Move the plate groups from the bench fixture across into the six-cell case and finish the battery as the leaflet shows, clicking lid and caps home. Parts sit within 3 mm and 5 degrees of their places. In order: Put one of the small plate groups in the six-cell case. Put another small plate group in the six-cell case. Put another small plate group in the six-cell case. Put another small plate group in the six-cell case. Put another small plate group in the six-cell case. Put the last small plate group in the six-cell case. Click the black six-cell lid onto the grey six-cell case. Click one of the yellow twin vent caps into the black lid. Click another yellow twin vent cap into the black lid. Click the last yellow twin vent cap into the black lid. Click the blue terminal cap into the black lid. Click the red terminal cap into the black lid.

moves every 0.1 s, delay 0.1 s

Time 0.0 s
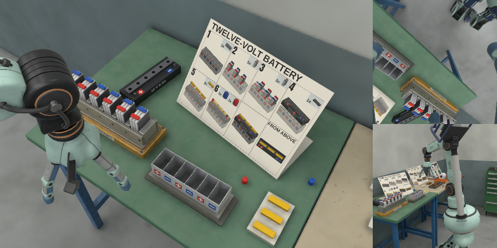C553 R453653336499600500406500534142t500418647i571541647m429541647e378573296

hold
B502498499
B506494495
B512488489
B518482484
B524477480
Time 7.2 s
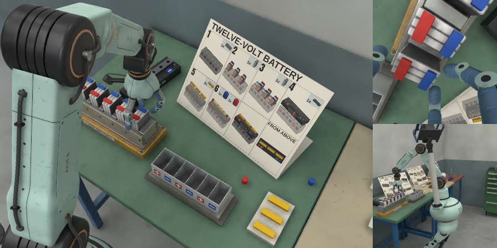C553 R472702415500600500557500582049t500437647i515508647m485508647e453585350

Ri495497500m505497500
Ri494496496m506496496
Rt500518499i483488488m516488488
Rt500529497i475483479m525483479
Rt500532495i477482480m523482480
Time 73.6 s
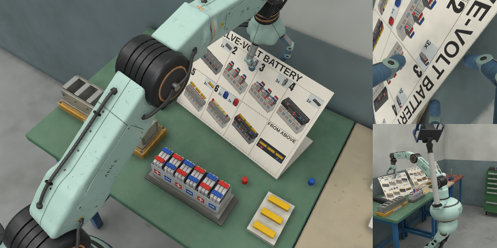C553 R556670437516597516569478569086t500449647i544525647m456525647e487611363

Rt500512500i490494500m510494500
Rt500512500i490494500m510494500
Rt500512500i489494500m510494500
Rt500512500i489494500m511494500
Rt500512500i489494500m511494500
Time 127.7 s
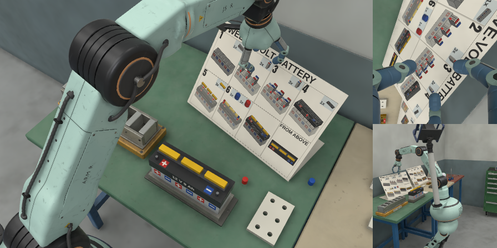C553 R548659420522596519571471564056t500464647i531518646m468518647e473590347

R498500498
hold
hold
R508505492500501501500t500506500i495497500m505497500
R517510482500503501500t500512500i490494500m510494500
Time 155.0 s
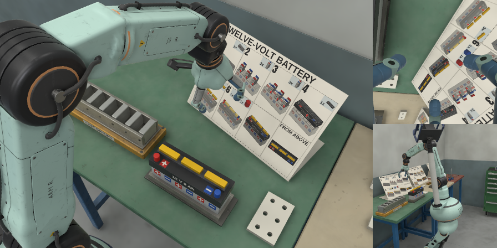C553 R526666403517597518568475569085t500449647i544525647m456525647e457579332

R551481533501502499500
R550482533
R545487533501501499500
R539494533
R534500533
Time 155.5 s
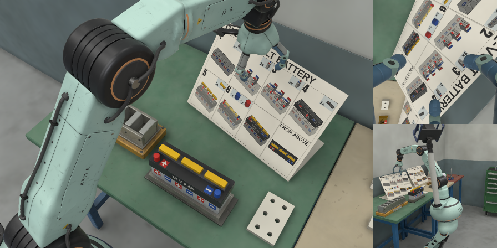C553 R551659421518597518570475567085t500449647i544525647m456525647e477593350

R532502532
R528502528
R522502522
R514502514
hold
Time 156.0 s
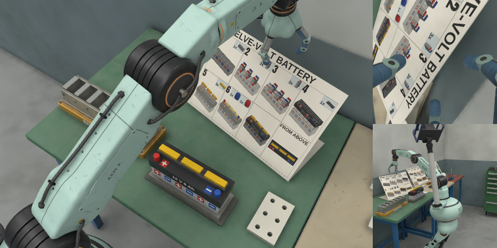C553 R565660434518597518570475567085t500449647i544525647m456525647e492615363

R501500502
hold
hold
R498506501
R496513502
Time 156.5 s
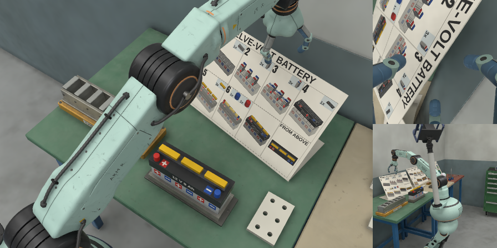C553 R565660434519597518570474567085t500449647i544525647m456525647e492616363

R495516502
R495516502
R495516501
R496513501
R498507501
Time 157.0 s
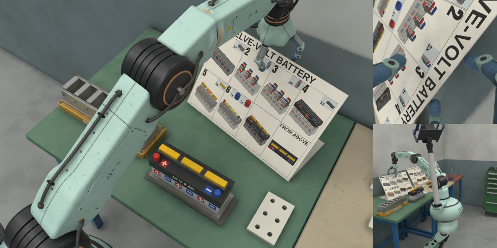C553 R562669435519597518570474567085t500449647i544525647m456525647e489611362

hold
hold
hold
Rt500512500i490494500m510494500
hold
Rt500512500i490494500m510494500
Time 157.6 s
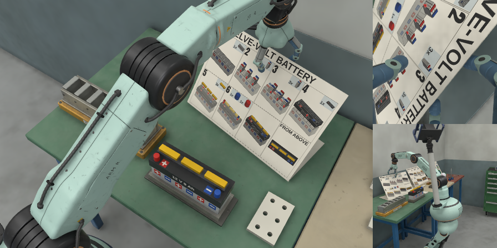C553 R562670435519597518570474567069t500458647i537522647m463522647e489611362

Rt500513500i489494500m511494500
Rt500513500i489494500m511494500
Rt500513500i489493500m511493500
Rt500513500i489493500m511493500
Rt500513499i489493499m511493499
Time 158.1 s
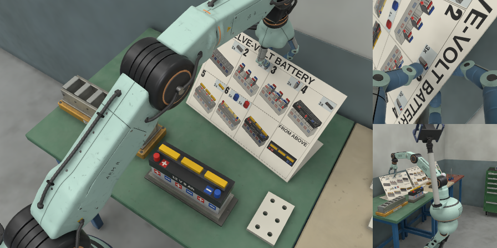C553 R562670435519597518570474567034t500478647i522513647m478513647e489611362

Rt500512499i488493499m512493499
Rt500506499i490494499m510494499
Rt500503498i496497497m504497497
Rt500505497i496496496m505496496
Rt500505497
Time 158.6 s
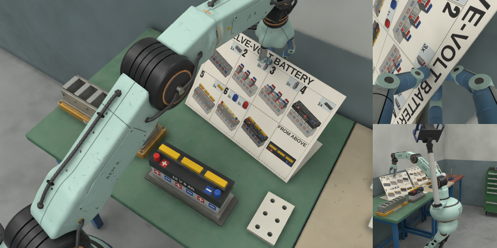C553 R562670435518597518570474567015t500485646i513509646m487509646e489612362

hold
Rm502496498
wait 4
R501499500
hold
hold
R500499500
hold
R499499500
R493500501500501500500
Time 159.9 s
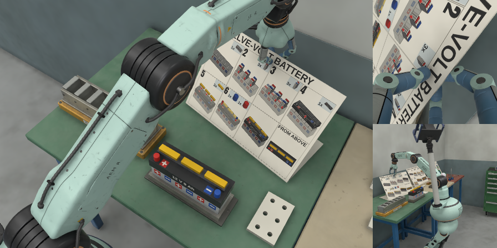C553 R562670435518597518570474567015t500485646i512509645m488509645e489612362

R487500502
R486500502
R488499501500501500500
R493500500
hold
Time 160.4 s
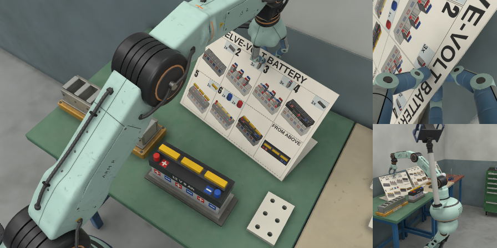C553 R556669436518597517571475566014t500485646i512508645m488509645e485607361

hold
Rt500504498
Rt500498500i503500500m497499500
Rt500487501i512506501m488505501
Rt500483501i518509502m482508502
Rt500483500i516509501m483508501
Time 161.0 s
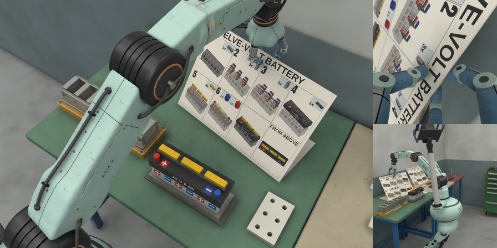C553 R556670436518597517571475566036t500474647i522513646m478513646e485607361

Rt500490500
Ri504502500m496502500
hold
R500498500
R500490500
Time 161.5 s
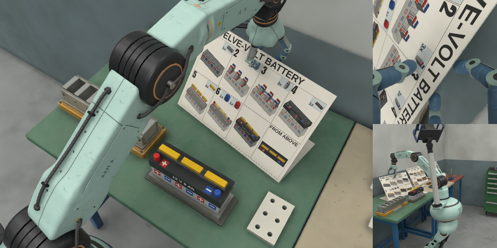C553 R556669436518597517571475566056t500464647i531518646m468518647e485607361

R499481499
R496477496
R491479491
R481486482
R473493474
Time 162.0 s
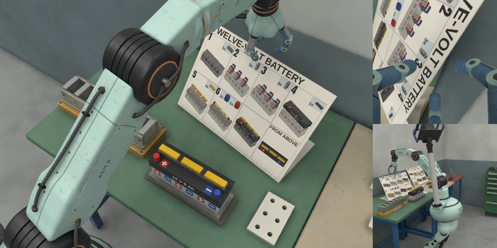C553 R553660433519597518571474566056t500464647i531518647m468518647e483604359

R471496471
R473498472
R479499479
R486499486
R493499493
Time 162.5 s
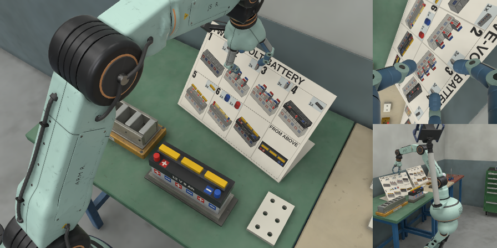C553 R539658419519597518571474565056t500464647i531518647m468518647e468587344

hold
hold
hold
R493500491t500494500i505503500m495503500
R486500480t500482500i515509500m485509500
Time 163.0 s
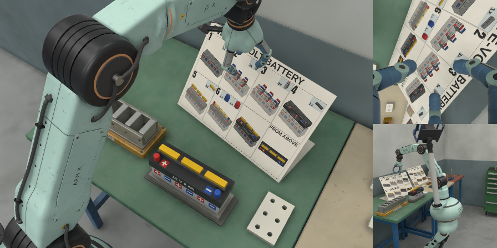C553 R537658417519597517571475566059t500463647i532519647m468519647e467585343

R479499469t500472500i525514500m476514500
R474500462t500476500i522512500m479512500
R472500459
R471500458498500502500
R471500457496500504500
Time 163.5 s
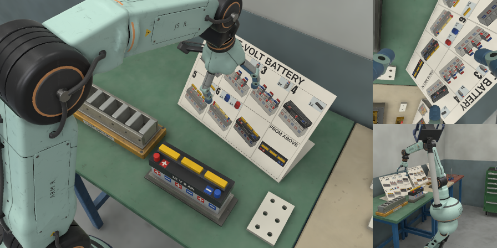C553 R523658397518597517571475566117t500433647i558533647m443533647e452576326

R471500457494500506500
R471499457493500507500i500501500
R471499457493500507500
R470500457493500507500
R471500457493500507500
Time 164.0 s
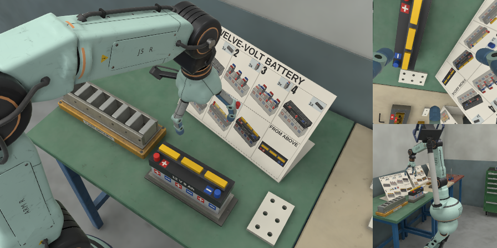C553 R506658373508599507573489567118t500433647i558534647m443533647e439573313

R473500460493500506500
R475500463494500506500
R481499472496500504500
R487499481
R494500490
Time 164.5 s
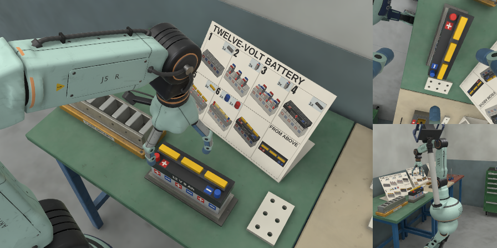C553 R495658357500600501573499568118t500433647i558534647m443533647e429573306

hold
hold
hold
hold
hold
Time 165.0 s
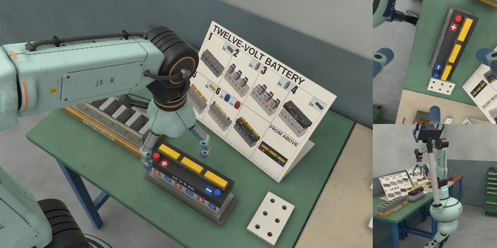C553 R494658355500600500573500568118t500433647i558534647m443533647e427573305

hold
hold
hold
hold
hold
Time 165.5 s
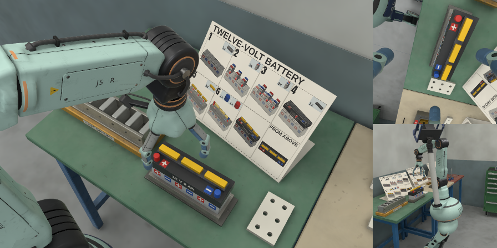C553 R494658355500600500573500568118t500433647i558534647m443533647e427573305

hold
hold
hold
hold
hold
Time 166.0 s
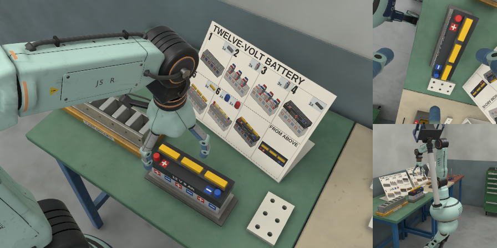C553 R494658355500600500573500568118t500433647i558534647m443533647e427573305

done
